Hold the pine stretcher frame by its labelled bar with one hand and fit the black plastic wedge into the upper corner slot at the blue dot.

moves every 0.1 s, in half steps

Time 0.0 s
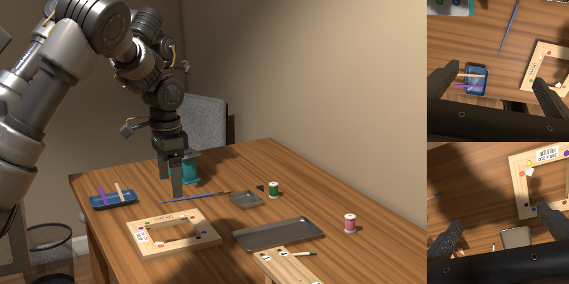C519 R467634574500600500468500595110e446531520 L458626670500600500532500405110e396548677

hold
B502500504
B507500516
B515500532
L500502504 B522501547
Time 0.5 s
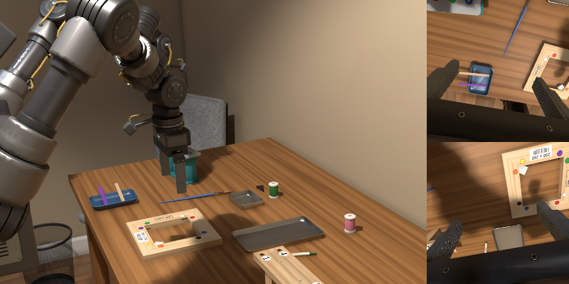C519 R469634582500600500463500593110e450531525 L455625677500600500538500407110e394548680

R502502508 B527501558
L498502505 B531502567
B534502571
B535502573
L500500500 B533502571
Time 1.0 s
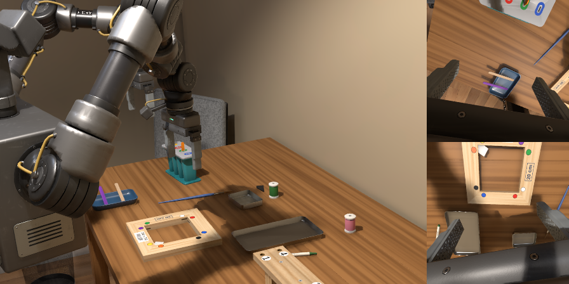C519 R473634617500600500441500581110e468532555 L435626705500600500559500420110e376548692

B530502566
B526502554
B520501541
R500498496 B513501526
L502496495 B506500511
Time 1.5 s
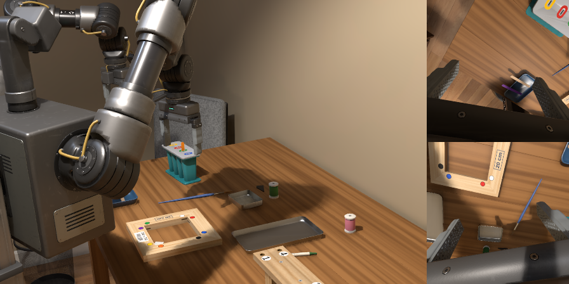C519 R471635640500600500429500570110e477532580 L419626721500600500572500430110e360548699

R502498495 L504496494
L503498496
R501500497
hold
hold
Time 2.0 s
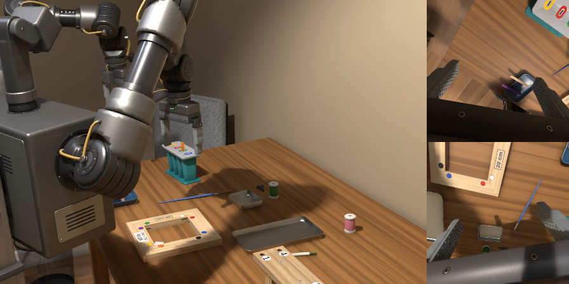C519 R471635639500600500429500570110e477532581 L419626720500600500571500430110e361548699

hold
hold
R516510514504522500460
R536524532510546502460
R556538550515570504460e571554517
